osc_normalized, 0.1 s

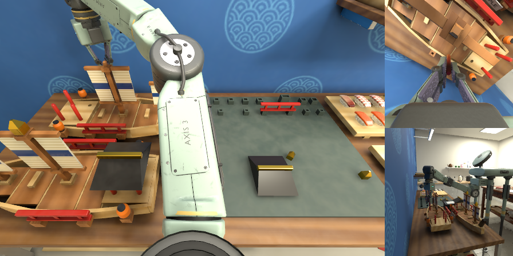R 786 278 194, -1 -1 -100, -55 84 0, 9. Base. Head 0 46. Camera 237 0 490, 70 0 -72, 0 -100 0

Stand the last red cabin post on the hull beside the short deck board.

[-0.035, 0.151, -0.017, -0.004, 0.006, -0.021, 1.00, 0.000, 0.000, 0.000, 0.000, 0.000]
